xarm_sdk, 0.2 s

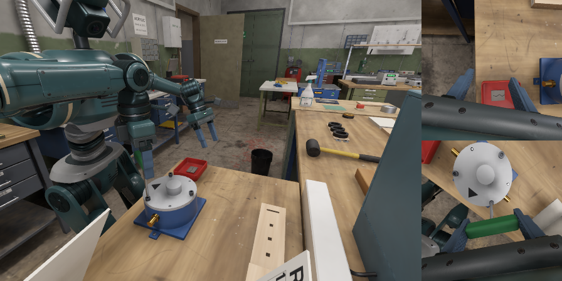R 314 -235 192, 0 -1 -100, 68 -73 0, 79. L 429 64 133, 37 -17 -91, -41 -91 0, 66. Base. Camera 545 -623 443, -15 90 -40, 99 16 0
right.set_servo_cartesian([313.7, -235.5, 191.5, 179.8, 0.4, 43.0])
right.set_gripper_position(614)
left.set_servo_cartesian([429.2, 64.3, 132.6, 179.7, -24.0, -23.8])
left.set_gripper_position(511)
base.move(0.0, 0.0, 0.0)

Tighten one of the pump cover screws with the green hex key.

right.set_servo_cartesian([313.9, -234.5, 192.5, 179.8, 0.4, 68.5])
right.set_gripper_position(538)
left.set_servo_cartesian([429.4, 64.6, 132.3, 179.7, -24.0, -23.8])
base.move(0.0, 0.1, 0.0)
